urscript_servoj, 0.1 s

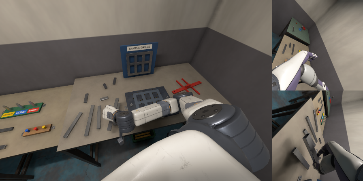R joints 31 41 -71 131 -9 -81 15, 452 -128 88, 52 -45 -73, 66 75 0, 7, tips 15 32 124, 15 64 125, 6 44 63, -10 41 57, -22 41 52. L joints 44 26 -22 135 2 -97 130, 572 183 463, 85 -51 -10, -49 -85 20, 96, tips 15 12 123, 21 -106 124, 4 -106 125, -13 -107 122, -28 -104 102. Torso joints 783. Base. Head -37 48. Camera 113 -47 643, 54 -40 -74, -60 -80 0
servoj([0.5473, 0.7210, -1.2426, 2.2885, -0.1536, -1.4075, 0.2697]) # right
rq_move(236) # right
set_thumb([0.015, 0.032, 0.124]) # right
set_index([0.015, 0.064, 0.125]) # right
set_middle([0.006, 0.044, 0.063]) # right
set_ring([-0.010, 0.041, 0.057]) # right
set_little([-0.022, 0.041, 0.052]) # right
servoj([0.7744, 0.4452, -0.3873, 2.3567, 0.0319, -1.6971, 2.2612]) # left
rq_move(0) # left
set_thumb([0.015, 0.012, 0.123]) # left
set_index([0.021, -0.106, 0.124]) # left
set_middle([0.004, -0.106, 0.125]) # left
set_ring([-0.013, -0.107, 0.122]) # left
set_little([-0.028, -0.104, 0.102]) # left
set_torso([0.783])
set_base([0.000, 0.000, 0.0000])
set_head([-0.6410, 0.8360])

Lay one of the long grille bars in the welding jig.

servoj([0.4904, 0.7155, -1.2184, 2.3219, -0.2263, -1.5767, 0.3511]) # right
rq_move(255) # right
set_thumb([0.017, 0.053, 0.117]) # right
set_index([0.019, 0.044, 0.118]) # right
set_middle([0.006, 0.045, 0.063]) # right
set_ring([-0.011, 0.042, 0.057]) # right
set_little([-0.021, 0.041, 0.051]) # right
servoj([0.7740, 0.4451, -0.3879, 2.3571, 0.0309, -1.6974, 2.2617]) # left
set_head([-0.6391, 0.8360])
